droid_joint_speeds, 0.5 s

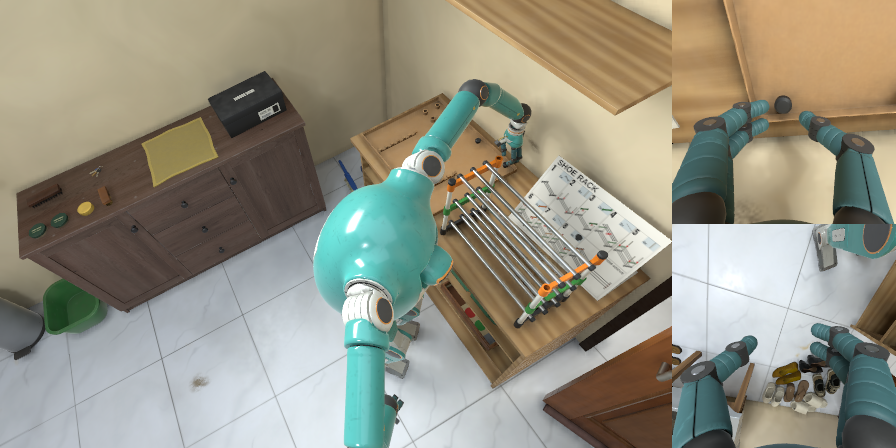R joints 51 86 -118 124 13 -34 26, 124 -393 636, -1 2 -100, 34 94 2, 59, tips 0 -39 145, 12 37 146, -12 37 146. L joints 68 99 -112 66 -41 47 90, 291 706 784, 2 -3 -100, -65 76 -3, 33, tips 0 26 146, 12 -24 147, -12 -25 146. Torso joints 463. Base. Camera 216 -532 2115, -31 45 -84, 92 37 -14

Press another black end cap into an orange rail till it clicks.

[0.00, 0.00, 0.00, 0.00, 0.00, 0.00, 0.00, 0.53, 0.000, 0.000, 0.000, 0.000, 0.000, 0.000, 0.000, 0.000, 0.000, -0.17, -0.15, 0.03, -0.12, 0.17, -0.10, -0.11, 0.76, 0.000, -0.001, 0.001, 0.000, 0.003, 0.000, 0.000, 0.001, 0.001, 0.000, 0.000, 0.000, 0.000]
